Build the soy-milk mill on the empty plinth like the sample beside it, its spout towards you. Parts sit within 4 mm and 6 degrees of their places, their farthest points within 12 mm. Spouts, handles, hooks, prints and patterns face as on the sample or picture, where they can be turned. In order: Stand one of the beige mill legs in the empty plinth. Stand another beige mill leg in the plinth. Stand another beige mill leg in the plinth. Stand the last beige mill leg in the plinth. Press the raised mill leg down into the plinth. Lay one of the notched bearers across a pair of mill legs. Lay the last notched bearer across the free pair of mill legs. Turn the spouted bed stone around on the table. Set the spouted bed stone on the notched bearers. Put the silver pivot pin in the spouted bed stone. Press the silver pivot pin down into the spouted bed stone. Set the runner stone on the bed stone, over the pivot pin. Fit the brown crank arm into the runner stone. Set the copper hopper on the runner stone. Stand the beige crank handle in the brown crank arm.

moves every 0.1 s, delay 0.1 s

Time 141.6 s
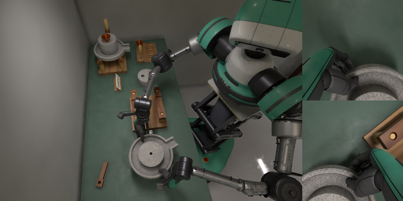C556 R490713339521568430467572561014t516539622i522568625m505567625r488566622l473564610e516676436 L512714300451569553466429561014t515459623i521430625m503431625r487432622l472434609e611667276

R489466529499503500500e494489521 L487465524501502500500
R488469532t504533482m500485493e495489522 L486468527501503500500
R488472532500503500500e496490522 L486472527
R489475529e497491520 L487475524500502501500t504467481l500501500
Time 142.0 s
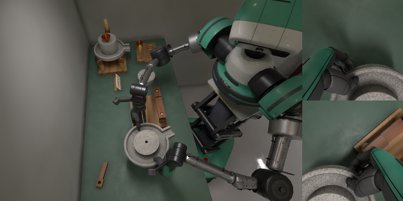C556 R485702350519568429469572562014t516539622i522568625m504567625r488566622l473564610e514672444 L506703310453569555468428562014t515459623i521430625m503431625r487432622l472434609e602665278

R492481522500502500500e498494516 L491481518500502501500
R495485515e499495511 L494485512
R498490509e500497506
Rt503532483e500498503 L501492501
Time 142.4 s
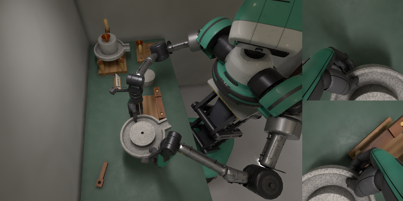C556 R481697357517569429470572563014t516539622i522568625m504567625r488566622l473564610e513669450 L501698317454569556469428563014t515459623i521430625m503431625r487432622l473435609e595664281

hold
hold
L503493500 B499500499
B496498490
B488494474
